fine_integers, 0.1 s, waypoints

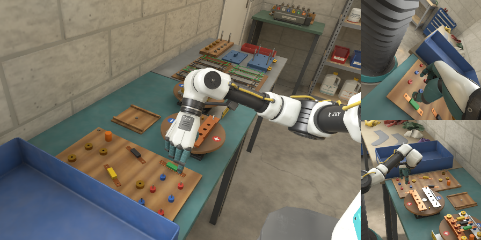R 352 -314 81, 0 0 -100, 1 100 0, 30, tips 15 17 125, 15 80 126, 6 44 74, -10 40 66, -21 39 59. Base. Camera 252 235 598, 19 -81 -56, -95 -30 12
35219,-31399,8077,-160,-31387,-41,3021,1534,1676,12485,1545,8010,12581,607,4385,7413,-1022,4014,6614,-2124,3928,5918,0,0,0

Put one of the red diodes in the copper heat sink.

34738,-29150,4200,-9,-31405,5,1296,1523,2779,12289,1549,6509,12385,591,4398,7406,-1022,4014,6515,-2163,3928,5919,-18,-64,-1
